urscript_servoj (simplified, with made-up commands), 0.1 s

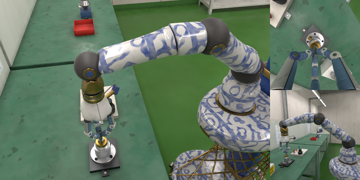R joints -17 46 -33 63 24 77 -103, 636 3 976, 0 0 -100, 0 100 0, 7, tips 0 -10 146, 10 6 146, -10 6 146. Torso joints 498. Camera 728 509 1559, -30 -71 -63, -92 40 -1
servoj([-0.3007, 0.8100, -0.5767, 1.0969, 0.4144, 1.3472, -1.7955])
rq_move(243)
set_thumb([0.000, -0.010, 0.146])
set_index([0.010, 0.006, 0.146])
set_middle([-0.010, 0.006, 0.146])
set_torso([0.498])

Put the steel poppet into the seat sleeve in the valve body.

servoj([-0.3021, 0.8210, -0.5677, 1.1282, 0.4173, 1.3044, -1.8006])
rq_move(255)
set_thumb([0.000, -0.002, 0.142])
set_index([-0.001, 0.000, 0.140])
set_middle([0.000, 0.001, 0.140])
